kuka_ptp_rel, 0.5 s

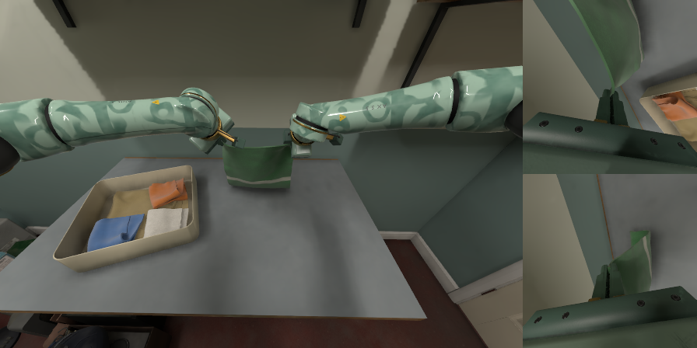R joints 121 22 -119 94 -138 67 157, 647 -104 271, 74 0 -68, -68 -3 -74, 3. L joints 109 31 -99 97 78 -81 148, 639 126 287, 72 -1 -69, -51 66 -55, 3. Torso joints 334. Base. Head 0 40. Camera 153 0 560, 77 0 -64, 0 -100 0

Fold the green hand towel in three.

R: PTP_REL {A1 -2.86, A2 2.72, A3 -0.29, A4 10.85, A5 -3.10, A6 5.03, A7 4.74}
R: GRIP(0.3)
L: PTP_REL {A1 -2.09, A2 3.35, A3 -3.06, A4 12.04, A5 1.74, A6 -4.41, A7 5.18}
L: GRIP(1.0)
SET_torso({t1 -1.2})
